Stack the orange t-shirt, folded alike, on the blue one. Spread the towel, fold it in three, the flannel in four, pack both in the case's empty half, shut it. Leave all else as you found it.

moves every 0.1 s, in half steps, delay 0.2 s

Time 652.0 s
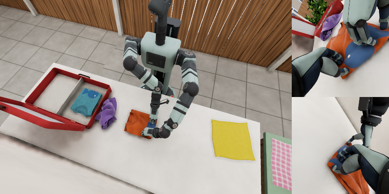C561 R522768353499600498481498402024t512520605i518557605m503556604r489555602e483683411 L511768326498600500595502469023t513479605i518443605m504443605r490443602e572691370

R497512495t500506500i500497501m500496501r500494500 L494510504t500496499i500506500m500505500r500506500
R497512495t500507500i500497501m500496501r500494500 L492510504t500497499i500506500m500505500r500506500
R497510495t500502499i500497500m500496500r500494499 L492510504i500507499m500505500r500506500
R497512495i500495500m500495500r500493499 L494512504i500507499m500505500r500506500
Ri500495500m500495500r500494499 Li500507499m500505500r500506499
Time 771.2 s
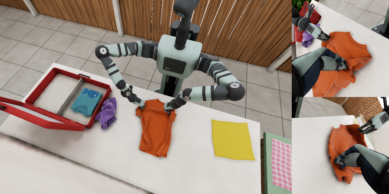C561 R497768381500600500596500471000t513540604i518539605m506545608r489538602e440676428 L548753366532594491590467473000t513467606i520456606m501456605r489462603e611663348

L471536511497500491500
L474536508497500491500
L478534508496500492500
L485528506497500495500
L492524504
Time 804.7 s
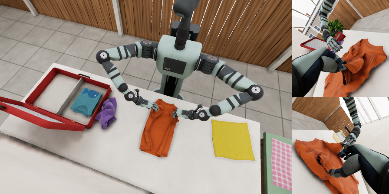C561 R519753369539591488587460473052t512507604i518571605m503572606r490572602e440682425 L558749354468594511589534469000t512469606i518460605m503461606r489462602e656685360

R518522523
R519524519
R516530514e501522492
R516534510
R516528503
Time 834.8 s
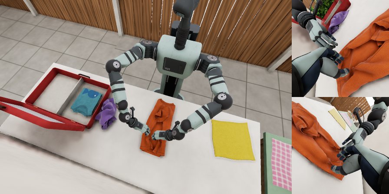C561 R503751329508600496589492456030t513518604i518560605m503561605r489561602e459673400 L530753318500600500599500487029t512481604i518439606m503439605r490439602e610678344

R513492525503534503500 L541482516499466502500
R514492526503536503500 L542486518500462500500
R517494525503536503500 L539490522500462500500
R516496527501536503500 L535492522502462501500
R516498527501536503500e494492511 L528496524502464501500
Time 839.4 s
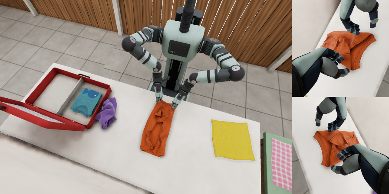C561 R532762393500600500509500400030t513518604i518560605m503561605r489561602e482667434 L562762381500600500565500576029t512481604i518439606m503439605r490439602e633676385

R499532502 L501534503
R499524502 L501526503
R499514502
L501508503
hold
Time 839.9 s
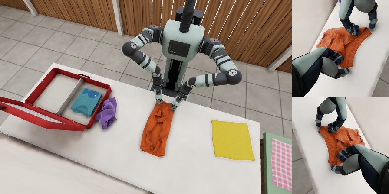C561 R532769394500600500509500400029t513518604i518560605m503560605r489561602e482672432 L562769381500600500565500576029t512481604i518440605m503440605r490439602e633681384

Rm500501501
Rt500502500i500499500m500500501r500498500 Lt500499500i500501500m500501500r500501500
R500508500t500505500i500496500m500496501r500495500 L500508500t500495500i500505500m500504500r500504500e503510499
R501510498 L499510497
R501510496t500505500i500496500m500496500r500495500 L499510497i500504500m500504500r500504500
R501508498t500504500i500496500m500496500r500495500 L498510499t500497500i500504500m500504501r500504500
R501508498t500504500m500496501r500495500 L498510499t500497500i500504500r500504500
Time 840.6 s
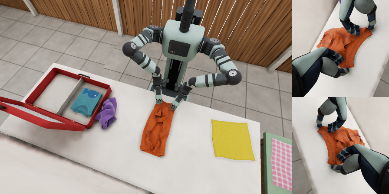C561 R533769393500600499509499400021t513522604i518556605m503556605r489557602e482673431 L561769380499600500565501576021t513477604i518444605m503444604r490443602e633682384

R501508498t500504500i500497501r500495500 L499510497t500497500i500504500m500503501r500504500
R501508498t499505500i500497501m500497501r500495500 L499510497t500497500i500503500m500504500r500504500
R501508498t499505500i500497501m500496501r500495500 L498510499t500496501i500503501m500504501r500504500
R499510496t499505499i500496500m500496500r500495500 L498508499t500496500i500503501m500503501r500504500
R501510496t500506499i500495500m500496500r500495500e496508501 L498508499t500495500i500503501m500503501r500504500
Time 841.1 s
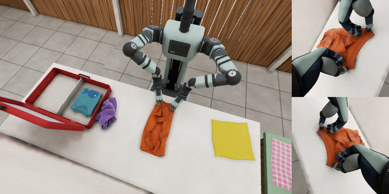C561 R533769391500600499509499400010t513527605i518550605m503550605r489550602e483673431 L560769379500600500565501576011t513474604i517451605m503450604r490449602e632682384

Ri500496500m500496500r500495500 L500510500t500493499i500504500m500504500r500504500
Rt500505500i500496501m500496501r500494500 Lt500494500i500505500m500504501r500504500
Rt499505500i500496500m500496501r500494500 Lt500494500i500505500m500504501r500504500
Rt499506499i500495499m500495500 L503510503t499494500i500505499m500504501r500504500
Rt499504499i500497499m500499500 Lt499493499i500504499m500505500r500504500
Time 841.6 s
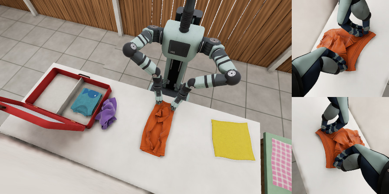C561 R533769390500600500509500400001t514530605i518544606m503545605r489542602e483673431 L559769378500600500565501576000t513469605i517457606m503456605r490454602e632682384

Rt500513496i499493498m500497499 Lt499492499m501500500r500504500
Rt501522491i499489495m501495497 Lt500490497i500503499m501502499r500505500
Rt502527488i498485493m501493496r500499500 Lt501481493i499508497m501504498
R499510504t502528488 Lt502473489i498514494m501508497
Rm500494497 L502510501500500500500t503473488i498515493m500508497
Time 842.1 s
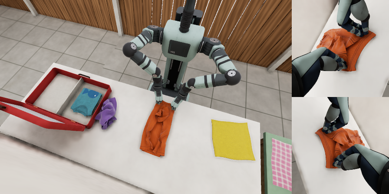C561 R533769390500600500509500400000t514531605i519541605m503543605r489539602e483673431 L559769378500600500565500576000t513465606i518459605m504459605r490461602e632682384

Rt503519491i498490495 Lt504475489
hold
Rm501494498
R497502503 L502502501
R497488501500500500500 L503490499
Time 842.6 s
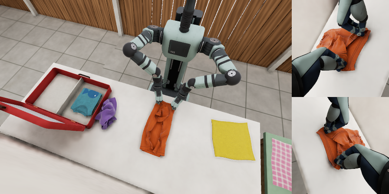C561 R533769390500600500509500400000t510541602i517539604m502541604r489538602e483673431 L559769378499600500565501576000t511461605i518461605m503463604r490462602e632682384

R497472497 L501472496
R496454492 L498454493t504477489m502506497
R495446490 L496444492t505476489
R492444485 L494444487
R490446480 L494448481
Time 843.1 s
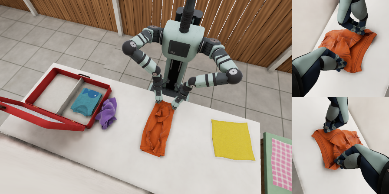C561 R532762389500600500509500400000t510541602i516539604m502542605r489538602e482667434 L559762377500600500565500576000t511460604i518460605m502463604r490462602e633676385

R488448473 L490448473t502503500i499498500m501496500r500496500
R487450470t505514493i500491496r500504500 L489450469
R486456468e490484516 L490456467m501496501e503482505
R485460463t505513494i500492496m502495497 L489460465t502492497i499508498m501500500e501488504
R484466459t503505498i502497499m501497499 L487464462m500501500
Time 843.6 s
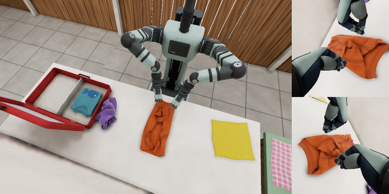C561 R529748382500600500509500400000t510541602i516539604m502542605r489539602e480659439 L557748370500600500565500576000t512462604i518456606m503460604r490459602e634668387

R485468457t502498500i503501501m500499500 L486468459t500498499i500504499m499499501
R484474459m499499500 L486474459t500500499i500503499m499498501
R487480464t500496500i501502500m499500500 L487480464t500501500i500502500
R489486469t500498500 L491486472t500500499i500502499
R492492478i501502501 L494492481t500499499i499503499
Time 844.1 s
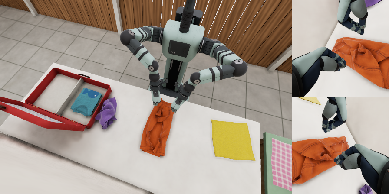C561 R525740371500600500509500400000t510539602i519540605m502542606r489542602e481657440 L553740360500600500565500576000t512462604i519456606m503460605r490458602e632665388

Lt500500499i499502500
R500500500 L500500500t500499500i500501500
Rt500499500 Lt500497499i500502499
hold
Rt500499500m501500500
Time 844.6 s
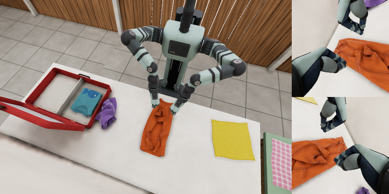C561 R524738367500600500509500400000t510539602i520541605m502542606r489542602e482657439 L552738356500600500565500576000t512463604i519457606m503460605r490458602e631665388

hold
L502502501
Lt500499499i500502499
hold
L499502502
hold
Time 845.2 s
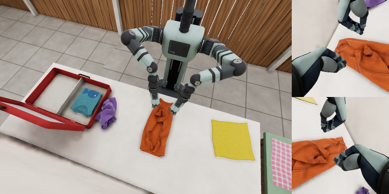C561 R524738367500600500509500400000t511539602i520541605m503542606r489542602e482657439 L552738356500600500565500576000t512462603i519456605m503459605r490458602e631665388

R501502504
R505508516498500499500t500496501i501503501m499503501r500503500 L505506516497500501500t499502501i500499501m499496501r499497501
R511514531496500501500t499487501i501511502m499511501r500510500 L510514533t499511501i500491501m499489501r499489501
R518526546494500500500t499481502i501516502m499517502r500514500 L513526549495500503500t499518501i500485501m499487501r500486501
R523534556492500499500t500483501i500516501m500514500r501511500 L514534558494500504500t500517500i500485500m500486500r501489499e518518496
R523542558494500498500i499510499m501509499r500509500 L516542558496500505500t500511500i499488499m501490500r500491499
R522546554496500499500t501496500i499507498r500505500 L515546556496500505500t501505500i499495498
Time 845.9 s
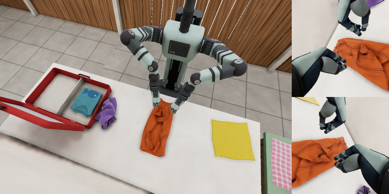C561 R526742374500600497509497400013t510526603i520550607m502554607r489552602e480658440 L554742363498600497565503576013t511473604i519447608m502449606r489448603e634667388

R520550547m501501499e501526484 L513550551i499500499
R521554543498500499500t501500501i499502500 L509554547
R521558539i499500500 L509558541
R520562534 L507562536t501499501i499501500
R513562523t501501501i499499499 L506562527
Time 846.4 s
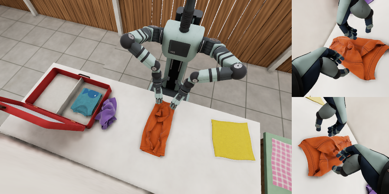C561 R532754386501600493509493401028t511519604i519559606m503559606r489559602e481664435 L557754376496600495565507576028t512481604i518441606m503441606r489441602e633674386

R506558513 L504558514
R503548505t501501500 L501548504t500499500
R501536503 L501538503e504536495
R499520502 L499520502e505524497
L501510503e503510499
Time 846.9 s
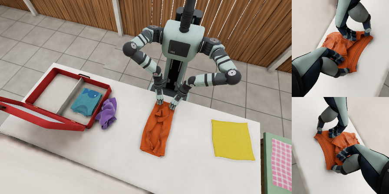C561 R535768390501600494509493401026t512520605i518558605m503559605r489559602e483674431 L558768380496600495565506576026t513480605i518441606m503441606r489441602e632683384

R499508502 Le498502499
Rm501499500 Li500500499m501500500
Rt501499501
Ri500499500r500498500 Li500502500m501501500
R500508500t501503500i500496500m500496500r500495500 Lt500496500i500504500m500505500r500504500
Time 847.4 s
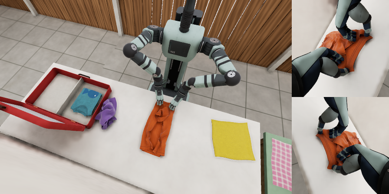C561 R535769390501600493509493401025t512521604i518558605m504559605r489559602e483674431 L558769380495600495565507576026t513480604i517441605m504441605r489441602e632684384

R500510500t500505500i500495500m500495500r500494500 L500510500
R500510500i500495500r500494500 L500512500t500495500i500505500m500505500r500505500
R500510500i500495500m500495500r500494500 L500512500t500496500i500505500m500505500r500505500
Rt501505500i500495500m500495500r500494500 Lt500496500i500505500m500505500r500505500
R500510500t501505500i500494500m500495500r500494500 Lt500496500i500506500m500505500r500505500
R498510499t501505500i500494500m500495500r500494500 L501512503t500495500i500506500m500505500r500505500
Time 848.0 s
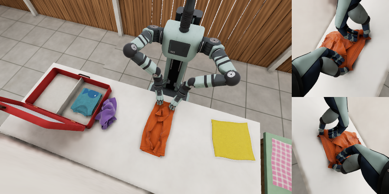C561 R535769390501600493509493401017t512524605i518553606m504554605r489551603e483674430 L558769380495600495565507576017t512476605i518446606m504447605r489447602e632684384

R498510499t500506500i500494500m500495500r500494500 L502512501t500495500i500506500m500505500r500505500
R498510499t500507500i500493500m500495500r500494499 L502512501t500494500i500507500m500505500r500505500
Rt500507500i500493499m500494500r500493499 Lt500493500i500507500m500506500r500505500
R499512502t500507499i500492498m500494499 Lt500493499i500508498r501505500
R499512502t500503499m500494499 Lt499492499i500508497m500501499r501506500
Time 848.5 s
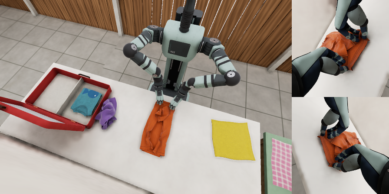C561 R535769389501600493509493401006t513528606i518546606m504548606r489542602e483674430 L557769379495600494565508576008t513473605i518453607m503452606r489454602e632684384

Rt500512496i499495498m500497498 Lt500493498m500503499r500506500
Rt501520493i498492497m500495498 L503512503501500498500t501484495i499507498m500505498
Rt503528488i498488494m500494496 Lt502476490i498511495m501508497
Lt502473488i498513494m501508497
hold
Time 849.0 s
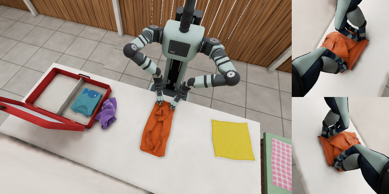C561 R535769389501600493509493401000t513531605i517541605m503545605r489538602e483674430 L557769380495600494565508576001t513470605i518459605m503455605r489461603e631684384

hold
Rt503525489 L502510501
Rt503521490
Rm501493498
R497502501 L503504499
R496494499 L501496496
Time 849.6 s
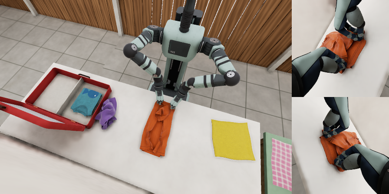C561 R535769389501600493509493401000t512536604i517539604m503545604r489538602e483675430 L557769380495600494565507576000t512465604i518463604m504456604r489461603e631684384

R495482496 L501484496
R497470495 L499472496
R499466496 L499466496
R499468496e497478509 L499468496
R497474495e495484509 L499474496m500507497
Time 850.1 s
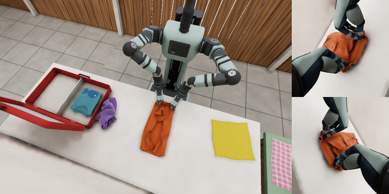C561 R534764388501600493509493401000t511537603i517539604m502547606r489538602e483670432 L557764378496600495565507576000t511464604i518463604m504456605r489462602e632680384

R499482497e496488507 L499482497
R498490499 L499490497
L500496500i498510495
hold
R501502503
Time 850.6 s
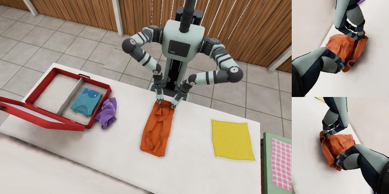C561 R534759387501600493509493401000t511537603i517539604m502547606r489538602e482667434 L557759377496600495565507576000t511464603i518463604m503455605r489462602e632676385

hold
Lt505480491
R499492497 L498492499
R496476492 L496476492
R491458482502500501500 L493458483503500499500
R487448475504500501500 L491448476503500497500
R486448468504500501500 L489446469503500497500e503472509
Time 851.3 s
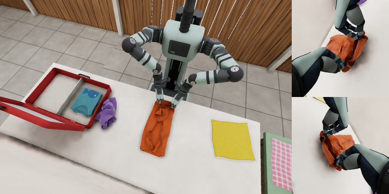C561 R533756386501600494509494401000t511537603i517539604m502547606r489538602e482664435 L557756376496600495565507576000t510463603i517464603m503455605r489462602e633673386

R485450463504500501500 L489450465503500497500
R485454457504500501500 L486456459503500497500
R484458453504500499500 L483458456
R482464452 L482464452503500499500
R482472454502500501500 L484470453503500499500
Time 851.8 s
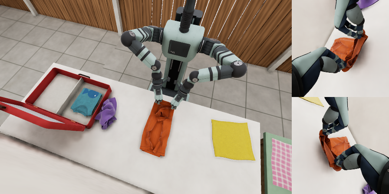C561 R529743376500600498509498400000t511537603i517539604m502547606r489538602e482657439 L554743367498600498565502576000t510463603i517464603m503455605r489462602e632666388

R486480459 L486478459
R490486467502500501500 L489484469501500498500
R494492481 L494492481
hold
hold
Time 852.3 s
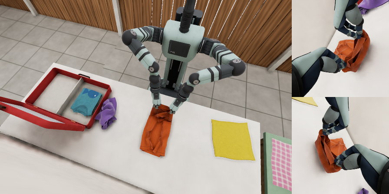C561 R526736365500600500509500400000t511537603i517539604m502547606r489538602e484657438 L550736356500600500565500576000t510463603i517464603m503455605r489462602e629664388

hold
R499500502
B503500500
B512500500
R500502500 B524501500
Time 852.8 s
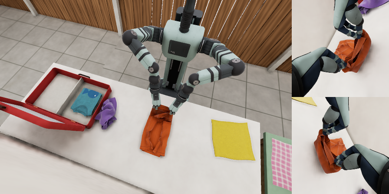C561 R525736365500600500509500400000t511537603i517539604m502547606r489538602e484657438 L550736356500600500565500576000t510463603i517464603m503455605r489462602e629664388

B535502500
B543502500
B546502500
B547502501
B544502500
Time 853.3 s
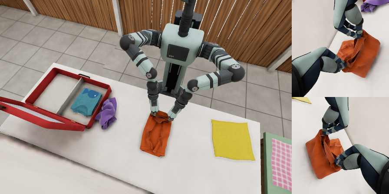C561 R521736349500600500509500400000t511537603i517539604m502547606r489538602e479657420 L545737340500600500565500576000t510463603i517464603m503455605r489462602e623665371

B539501500
B530501500
B518501500
hold
hold
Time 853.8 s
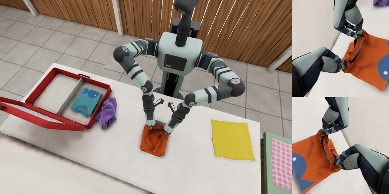C561 R515737330500600500509500400000t511537603i517539604m502547606r489538602e473656404 L539737321500600500565500576000t510463603i517464603m503455605r489462602e618664354

hold
hold
hold
hold
hold
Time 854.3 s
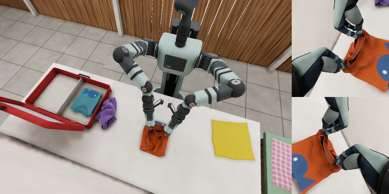C561 R515736330500600500509500400000t511537603i517539604m502547606r489538602e473657404 L539736321500600500565500576000t510463603i517464603m503455605r489462602e618664354

hold
hold
hold
hold
R495508490504500501500 L495508490503500497500
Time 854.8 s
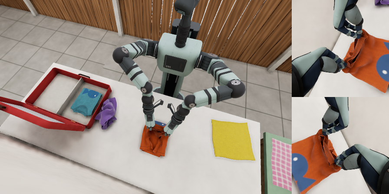C561 R515736330500600500509500400000t511537603i517539604m502547606r489538602e473657403 L539736321500600500565500576000t510463603i517464603m503455605r489462602e618664354

R491516476508500501500 L491516478506500494500
R487526462515500501500 L486524466510500491500
R484534454516500501500 L484532459512500489500
R484538454518500502500 L482536458515500488500
R484540459518500502500 L484540461515500488500
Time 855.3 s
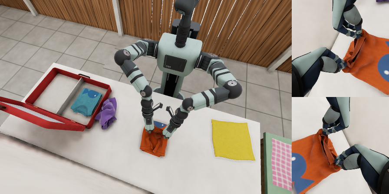C561 R513740325500600508509508401000t511537603i517539604m502547606r489538602e478661398 L537740316505600505565493576000t510463603i517464603m503455605r489462602e610667352

R485542463520500503500 L486542466515500486500
R486546466522500503500 L487546468516500484500
R488552466522500503500 L487550470518500485500
R489554471522500503500 L488552473517500487500
R491552476518502504500 L491550478513500487500
